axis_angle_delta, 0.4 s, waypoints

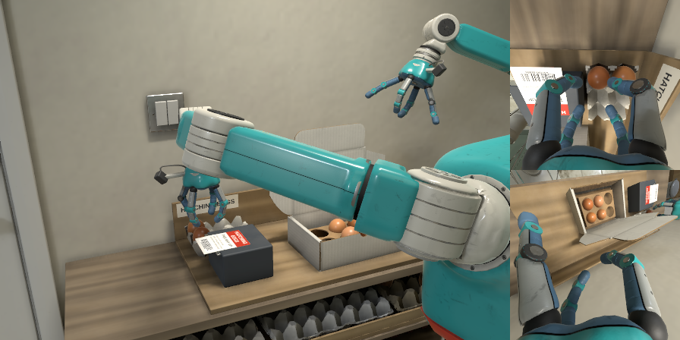R 490 -130 1169, 6 49 -87, 91 33 25, 126, tips 0 -90 114, 20 0 123, 0 92 112, -20 0 123. L 583 365 975, 1 -1 -100, 79 61 0, 51, tips 0 32 123, 32 0 123, 0 -32 123, -33 0 123. Camera -304 722 1387, 83 -46 -31, -49 -87 -3

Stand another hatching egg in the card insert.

right position: 0.0 0.0 0.0; thumb: 0.0 0.0 0.0; index: 0.1 0.0 0.0; middle: 0.0 0.0 0.0; ring: 0.0 0.0 0.0
left position: 0.9 0.5 -1.4; gripper: 5.1; thumb: 0.0 0.0 0.0; index: 0.0 0.0 0.0; middle: 0.0 0.0 0.0; ring: 0.0 0.0 0.0
